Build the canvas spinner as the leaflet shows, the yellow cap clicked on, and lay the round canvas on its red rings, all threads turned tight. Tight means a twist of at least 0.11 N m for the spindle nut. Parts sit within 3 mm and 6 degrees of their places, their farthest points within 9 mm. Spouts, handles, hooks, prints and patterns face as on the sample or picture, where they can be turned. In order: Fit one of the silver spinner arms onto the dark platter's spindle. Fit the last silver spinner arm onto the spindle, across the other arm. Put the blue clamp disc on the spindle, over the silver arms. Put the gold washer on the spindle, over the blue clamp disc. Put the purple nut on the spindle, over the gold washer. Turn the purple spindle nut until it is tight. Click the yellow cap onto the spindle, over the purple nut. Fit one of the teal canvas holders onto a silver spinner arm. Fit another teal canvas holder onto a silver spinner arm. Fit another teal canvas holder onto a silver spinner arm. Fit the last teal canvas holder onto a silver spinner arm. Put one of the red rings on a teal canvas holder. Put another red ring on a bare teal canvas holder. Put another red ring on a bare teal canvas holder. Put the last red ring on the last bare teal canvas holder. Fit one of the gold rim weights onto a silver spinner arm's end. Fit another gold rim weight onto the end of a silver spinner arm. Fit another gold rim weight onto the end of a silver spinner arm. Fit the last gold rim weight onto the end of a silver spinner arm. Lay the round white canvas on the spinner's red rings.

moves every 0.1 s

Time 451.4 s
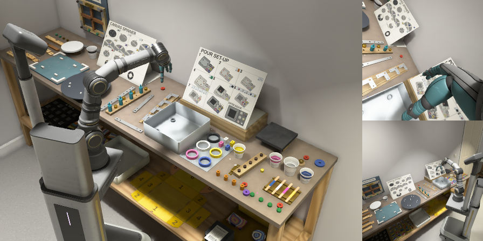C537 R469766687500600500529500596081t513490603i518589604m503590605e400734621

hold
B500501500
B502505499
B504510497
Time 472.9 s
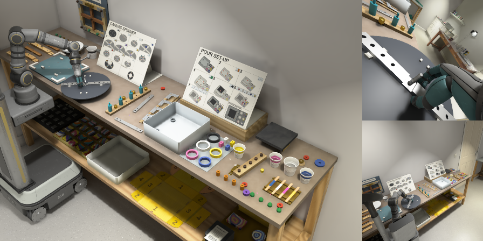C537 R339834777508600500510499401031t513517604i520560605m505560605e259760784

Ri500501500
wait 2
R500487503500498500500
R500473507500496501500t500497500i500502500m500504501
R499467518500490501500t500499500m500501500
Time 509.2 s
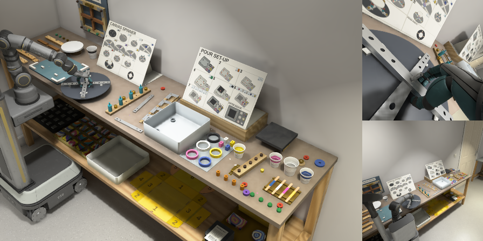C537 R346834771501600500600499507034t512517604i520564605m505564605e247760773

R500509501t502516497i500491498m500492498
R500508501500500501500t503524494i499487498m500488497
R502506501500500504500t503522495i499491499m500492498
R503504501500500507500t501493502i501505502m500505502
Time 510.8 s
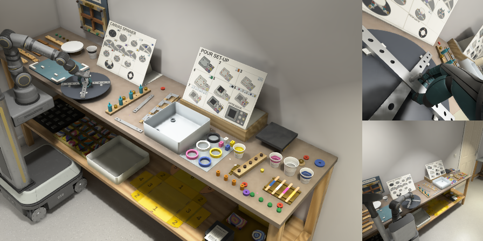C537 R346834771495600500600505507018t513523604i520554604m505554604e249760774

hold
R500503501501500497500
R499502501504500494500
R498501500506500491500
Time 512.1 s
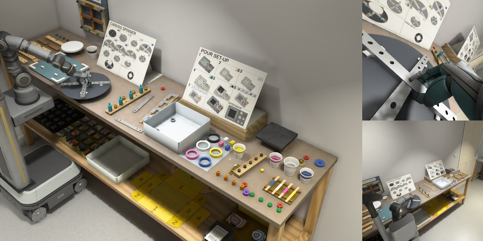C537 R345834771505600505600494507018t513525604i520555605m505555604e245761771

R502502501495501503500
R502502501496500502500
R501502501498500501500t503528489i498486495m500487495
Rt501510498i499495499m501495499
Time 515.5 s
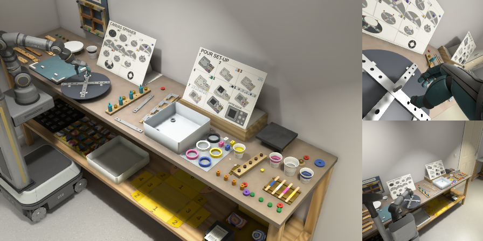C537 R346815771502600500600498506032t513517605i520562605m505561605e241761772

hold
B500498500
B500495500
B500490500
B500486500
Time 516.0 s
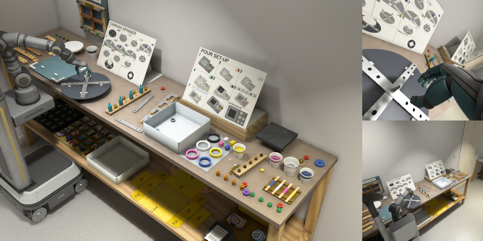C537 R347815770502600500600498506032t513517605i520562605m505561605e243761770

B500483500
B500479500
B500475500
B500471500
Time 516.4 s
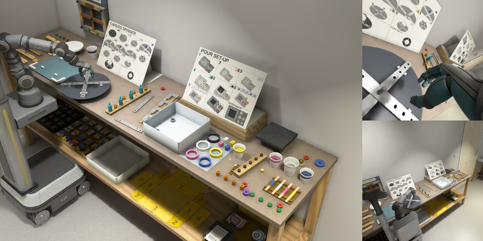C537 R354815764502600500600498506032t513517605i520562605m505561605e249761765

B500467500
B500464500
B500461500
B500457500
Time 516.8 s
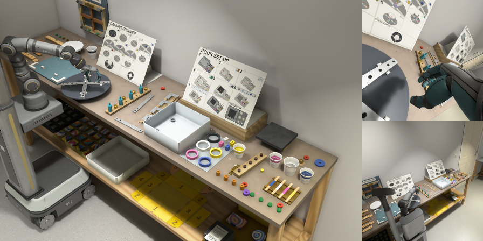C537 R365815754502600500600498506032t513517605i520562605m505561605e261761755

B500453500
B500450500
B500448500
B500445499
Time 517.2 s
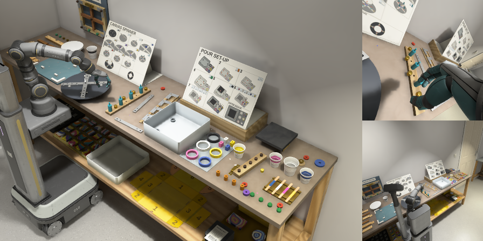C537 R381815740502600500600498506032t513517605i520562605m505561605e277761741

B500442499
B500439500
B500437500
B500435500
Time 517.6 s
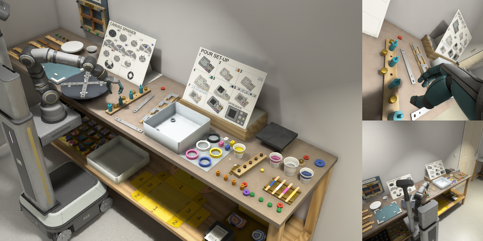C537 R401815724502600500600498506032t513517605i520562605m505561605e296761724

B500433500
B500431500
B500429500
B500427500
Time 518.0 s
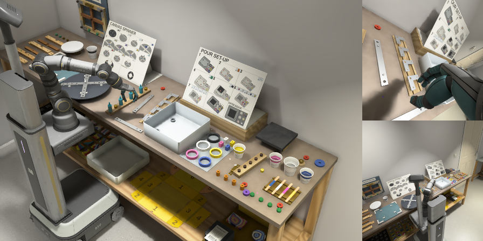C537 R420815707502600500600498506032t513517605i520562605m505561605e318761705

B500426500
B500425500
B500424500
B500423500
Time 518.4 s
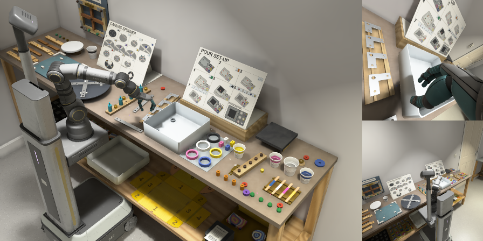C537 R447815683502600500600498506032t513517605i520562605m505561605e342761684

B500423499
B500422499
B500422500
B500422500
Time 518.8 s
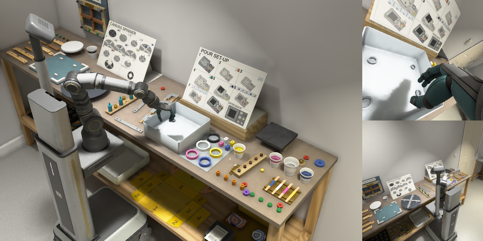C537 R472815661502600500600498506032t513517605i520562605m505561605e368761663

B500423500
B500423500
B500424500
B500424500
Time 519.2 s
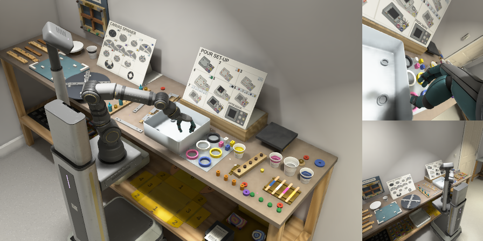C537 R494815643502600500600498506032t513517605i520562605m505561605e392761641

B500426500
B500427500
B500428500
B500430500
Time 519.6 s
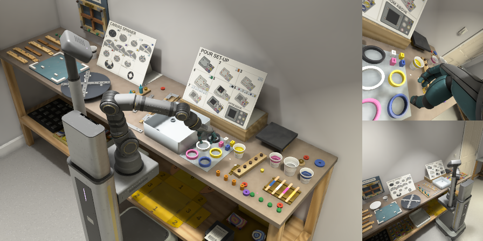C537 R518815622502600500600498506032t513517605i520562605m505561605e416761620

B499432499
B499434499
B500436500
B501439500
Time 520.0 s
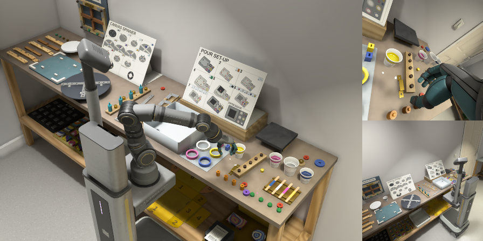C537 R542815600502600500600498506032t513517605i520562605m505561605e438761602

B500441500
B500444500
B500446500
B500449500
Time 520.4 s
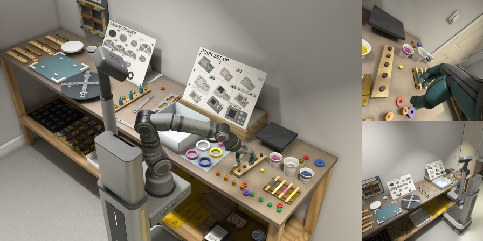C537 R558815586502600500600498506032t513517605i520562605m505561605e456761586

B500453500
B500456500
B500459500
B500463500
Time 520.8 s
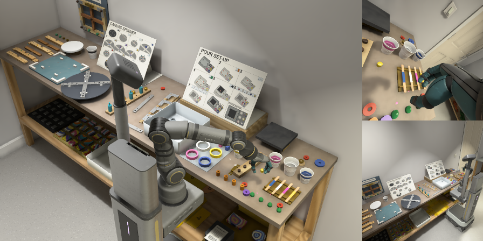C537 R573815573502600500600498506032t513517605i520562605m505561605e470761573

B500467500
B500470500
B500473500
B500477500
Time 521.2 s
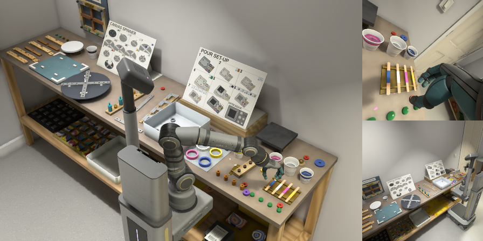C537 R584815564502600500600498506032t513517605i520562605m505561605e480761565

B500481500
B500485500
B500489500
B500494500
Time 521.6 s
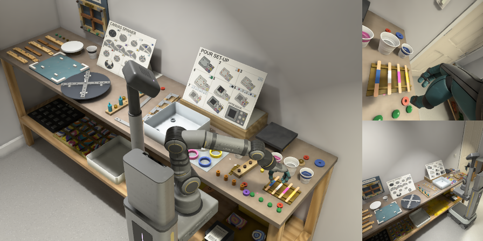C537 R590815559502600500600498506032t513517605i520562605m505561605e485761560

B500497500
hold
B500499500
B500498500
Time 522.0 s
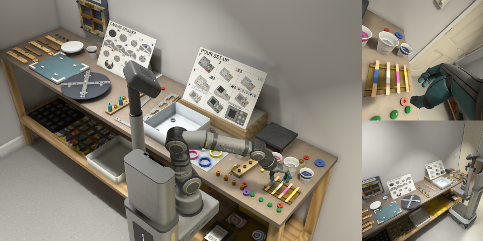C537 R591815558502600500600498506032t513517605i520562605m505561605e486761560

B500497500
B500496500
B500495499
B500494499
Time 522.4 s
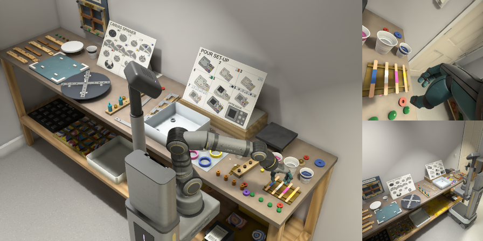C537 R592815557502600500600498506032t513517605i520562605m505561605e487761559

B500493500
B500493501
B500492500
B500491500
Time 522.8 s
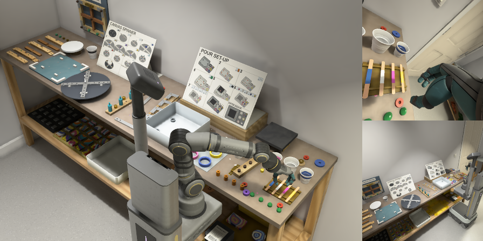C537 R594815555502600500600498506032t513517605i520562605m505561605e490761557

B500491500
B500490500
B500490500
B500489500
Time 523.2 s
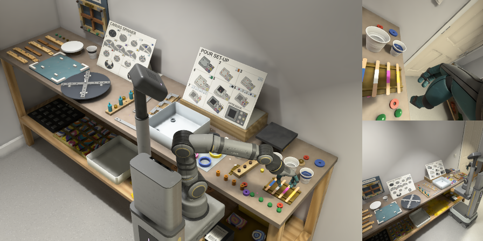C537 R597815553502600500600498506032t513517605i520562605m505561605e493761554

B500489500
B500489500
B500489500
B500489500
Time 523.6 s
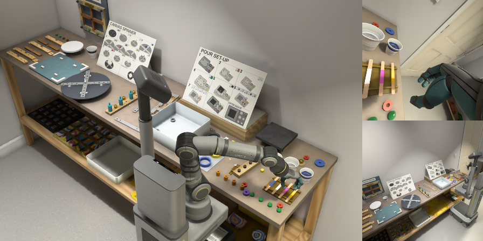C537 R601815549502600500600498506032t513517605i520562605m505561605e496761551

B500489500
B500490500
B500490500
B500490500
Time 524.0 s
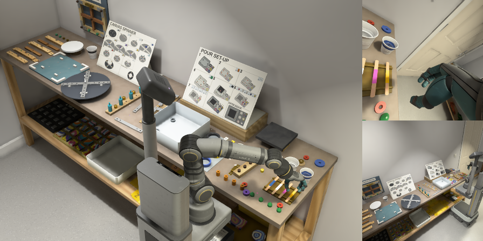C537 R604815547502600500600498506032t513517605i520562605m505561605e500761548

B500490500
B500490500
B500491500
B500492500
